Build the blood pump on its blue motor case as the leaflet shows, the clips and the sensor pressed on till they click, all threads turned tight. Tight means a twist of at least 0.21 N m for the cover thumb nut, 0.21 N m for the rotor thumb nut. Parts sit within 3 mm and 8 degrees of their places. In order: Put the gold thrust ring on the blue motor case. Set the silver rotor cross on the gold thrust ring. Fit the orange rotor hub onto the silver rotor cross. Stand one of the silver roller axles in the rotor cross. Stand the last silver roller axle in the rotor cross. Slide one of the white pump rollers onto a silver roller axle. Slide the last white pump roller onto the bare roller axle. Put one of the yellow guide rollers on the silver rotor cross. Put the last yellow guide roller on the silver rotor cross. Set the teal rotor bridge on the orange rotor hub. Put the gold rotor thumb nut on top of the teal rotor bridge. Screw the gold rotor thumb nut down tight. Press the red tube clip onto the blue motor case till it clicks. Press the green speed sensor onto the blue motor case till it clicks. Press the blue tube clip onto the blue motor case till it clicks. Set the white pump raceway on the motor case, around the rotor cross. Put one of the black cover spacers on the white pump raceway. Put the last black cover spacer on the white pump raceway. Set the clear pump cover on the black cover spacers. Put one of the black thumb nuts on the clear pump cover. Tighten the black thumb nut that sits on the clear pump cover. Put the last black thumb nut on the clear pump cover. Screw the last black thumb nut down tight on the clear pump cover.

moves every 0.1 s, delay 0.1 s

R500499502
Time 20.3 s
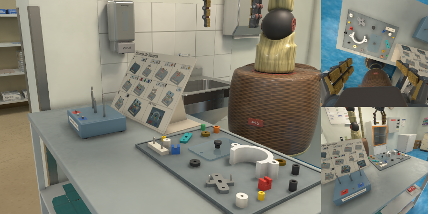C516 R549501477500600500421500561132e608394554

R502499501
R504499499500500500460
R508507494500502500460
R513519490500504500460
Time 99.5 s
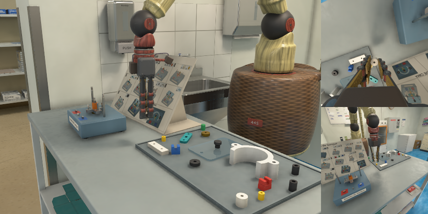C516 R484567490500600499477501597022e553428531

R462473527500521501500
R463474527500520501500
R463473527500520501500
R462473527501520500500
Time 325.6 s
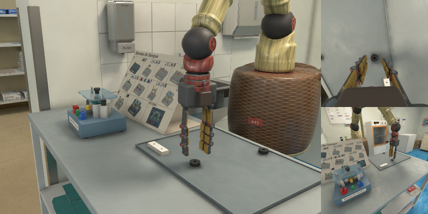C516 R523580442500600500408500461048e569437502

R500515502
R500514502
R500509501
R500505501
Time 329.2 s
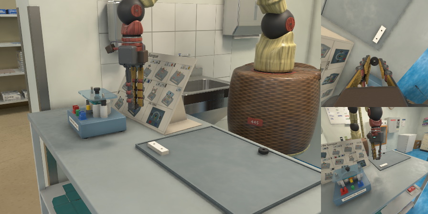C516 R475558487500600500464500407027e552429529

R462478538501481501500
R462478538501480501500
R463480536501481501500
R466484534500483500500
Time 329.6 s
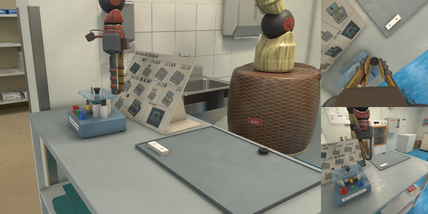C516 R461550500500600500488500401027e546429537

R472490528500488500500
R479496522500493501500
R487502513501497501500
R495507507
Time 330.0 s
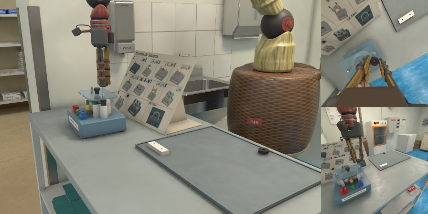C516 R448546513500600500506500400027e539432542

R500506502
R502504500
hold
hold
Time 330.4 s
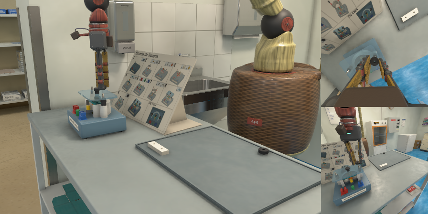C516 R447549514500600501507501400027e538434543

hold
hold
hold
R503498499
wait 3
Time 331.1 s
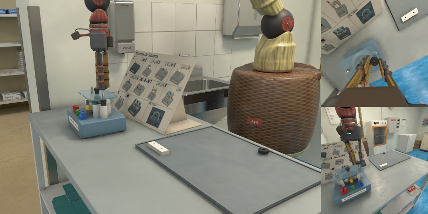C516 R447549514500600501507501400027e538434543

hold
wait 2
R502502500
R502506500
R502508500
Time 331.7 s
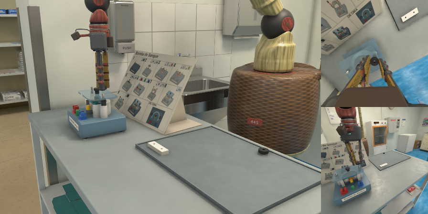C516 R447550514500600501507501400027e538435543

R501506500
R502504500
R502504500
R502503500
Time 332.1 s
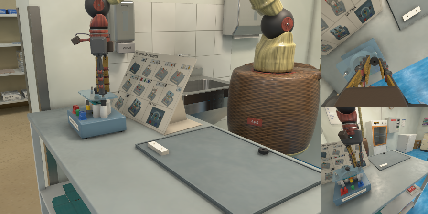C516 R447554513500600501507501400027e537436542

R501503500
hold
hold
R502499500
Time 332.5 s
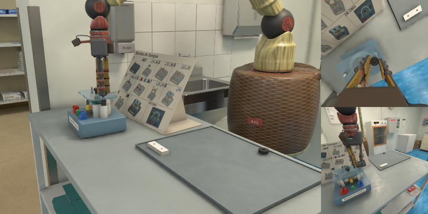C516 R447555513500600501507501400027e536437542

R502499500499504501500
R502499500499523501500
R502499500499544500500
R502499500499557500500
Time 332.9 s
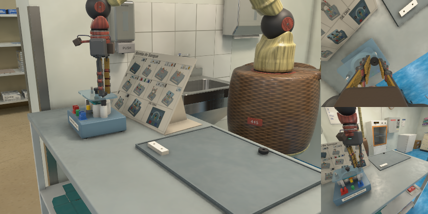C516 R447555514499600500487500401027e537437542

R502499500500559500500
R502499500500559500500
R502499500499559500500
R502499500499560500500
